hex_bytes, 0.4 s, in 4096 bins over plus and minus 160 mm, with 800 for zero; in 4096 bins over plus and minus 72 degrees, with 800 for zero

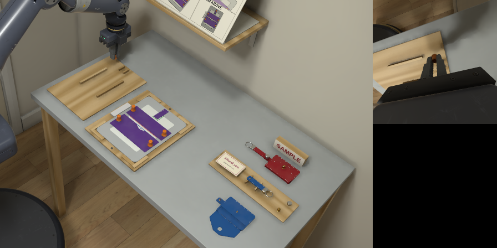R -117 1161 1411, 0 100 0, 68 0 74, 11. Base. Camera 1212, 9 73 68, 99 -13 0

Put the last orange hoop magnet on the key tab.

319765754800800800FFF800800800
